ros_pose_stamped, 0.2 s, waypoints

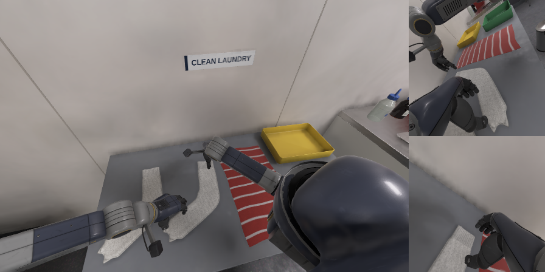R 495 -309 86, 1 -1 -100, 91 -42 2, 66, tips 15 7 125, 21 89 126, 4 87 125, -12 87 122, -27 86 110. L 337 -67 87, 0 -2 -100, -20 98 -2, 57, tips 15 -13 124, 21 -85 126, 4 -86 125, -12 -88 121, -28 -90 109. Base. Head -32 44. Camera 103 -44 705, 60 -38 -70, -53 -85 0
right_pose: {position: {x: 0.4955, y: -0.3093, z: 0.0857}, orientation: {x: 0.842, y: 0.539, z: 0.003, w: 0.008}}
right_gripper: {position: 0.0659}
right_thumb: {thumb_x: 0.0150, thumb_y: 0.0071, thumb_z: 0.1247}
right_index: {index_x: 0.0207, index_y: 0.0889, index_z: 0.1257}
right_middle: {middle_x: 0.0041, middle_y: 0.0871, middle_z: 0.1253}
right_ring: {ring_x: -0.0123, ring_y: 0.0875, ring_z: 0.1216}
right_little: {little_x: -0.0265, little_y: 0.0863, little_z: 0.1100}
left_pose: {position: {x: 0.3374, y: -0.0666, z: 0.0869}, orientation: {x: -0.102, y: 0.995, z: -0.009, w: 0.000}}
left_gripper: {position: 0.0573}
left_thumb: {thumb_x: 0.0153, thumb_y: -0.0131, thumb_z: 0.1244}
left_index: {index_x: 0.0210, index_y: -0.0852, index_z: 0.1257}
left_middle: {middle_x: 0.0042, middle_y: -0.0855, middle_z: 0.1248}
left_ring: {ring_x: -0.0123, ring_y: -0.0879, ring_z: 0.1215}
left_little: {little_x: -0.0277, little_y: -0.0897, little_z: 0.1089}
base: {forward: 0.0000, left: 0.0000, turn_left: 0.000}
head: {pan: -0.563, tilt: 0.774}

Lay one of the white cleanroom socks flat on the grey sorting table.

right_pose: {position: {x: 0.4981, y: -0.3038, z: 0.0718}, orientation: {x: 0.844, y: 0.536, z: 0.004, w: 0.009}}
right_gripper: {position: 0.0556}
right_thumb: {thumb_x: 0.0160, thumb_y: 0.0181, thumb_z: 0.1247}
right_index: {index_x: 0.0207, index_y: 0.0849, index_z: 0.1257}
right_middle: {middle_x: 0.0041, middle_y: 0.0841, middle_z: 0.1253}
right_ring: {ring_x: -0.0123, ring_y: 0.0872, ring_z: 0.1216}
right_little: {little_x: -0.0271, little_y: 0.0893, little_z: 0.1088}
left_pose: {position: {x: 0.3311, y: -0.0661, z: 0.0714}, orientation: {x: -0.072, y: 0.997, z: -0.009, w: 0.000}}
left_gripper: {position: 0.0611}
left_thumb: {thumb_x: 0.0153, thumb_y: -0.0071, thumb_z: 0.1244}
left_index: {index_x: 0.0210, index_y: -0.0862, index_z: 0.1257}
left_middle: {middle_x: 0.0041, middle_y: -0.0865, middle_z: 0.1258}
left_ring: {ring_x: -0.0124, ring_y: -0.0878, ring_z: 0.1215}
left_little: {little_x: -0.0277, little_y: -0.0898, little_z: 0.1088}
base: {forward: -0.0001, left: -0.0001, turn_left: 0.000}
